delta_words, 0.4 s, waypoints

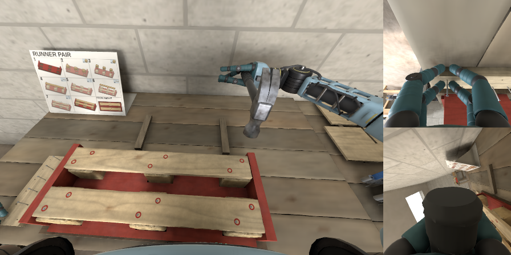R 119 247 449, -98 0 22, -7 95 -31, 0, tips 19 22 128, 19 31 141, -19 14 140, -19 -12 140. L -600 504 56, 48 87 -3, 6 0 100, 6, tips 19 11 131, 19 -11 131, -19 -11 131, -19 11 131. Base. Head 0 50. Camera 504, 0 77 64, 100 0 0

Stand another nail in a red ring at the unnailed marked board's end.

R up 2 near 1 tipnear 3t500534462i499440480m499492498r500500500 L left 1 tipaway 0 close 6t500496499i500504499m500504499r500495499 B500500500 E500500
